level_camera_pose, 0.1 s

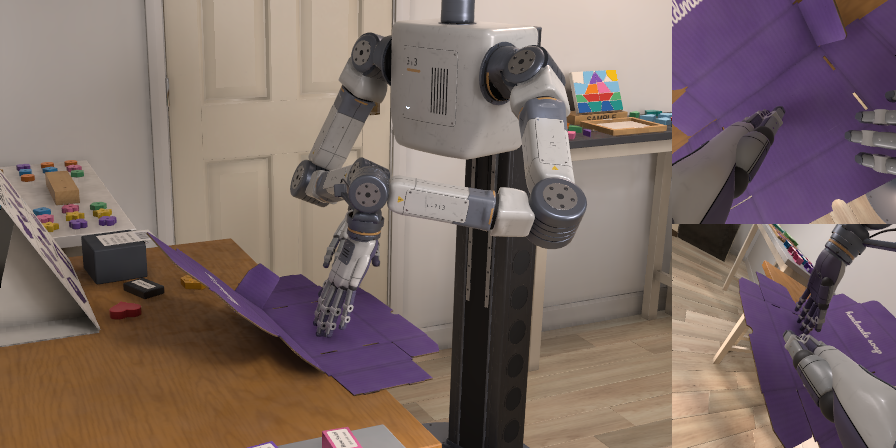R 50 644 1786, -5 99 -15, -22 -16 -96, 29, tips 55 104 75, 26 143 97, 4 153 102, -18 145 97, -40 122 85. L 57 621 1604, 44 84 30, 77 -53 36, 30, tips 55 -104 75, 27 -144 96, 4 -154 102, -18 -145 98, -40 -121 88. Base. Camera 1493, 0 28 96, 100 0 0
R512661696495599485478484404029t500500500i500500500m500500500r500500500l500500500 L514655651544584530577447536030t500500500i500500500m500500500r500500500l500500500 B500500500

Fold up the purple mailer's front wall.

R524667699492598480471479407030 L515658651550579534573440533027t500500499m500507507l499498497
